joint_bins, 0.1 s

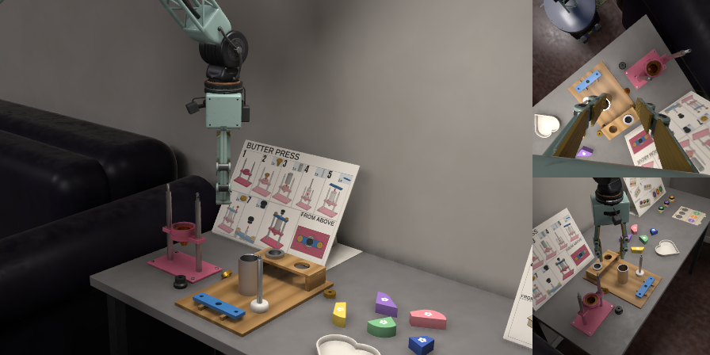R joints 4 45 91 1 44 41, 878 -53 1035, 0 1 -100, 71 70 0, 74. Torso joints 223. Camera -228 -1145 1539, 72 62 -29, 66 -75 1

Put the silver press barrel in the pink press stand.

132 131 128 128 125 124 107 128
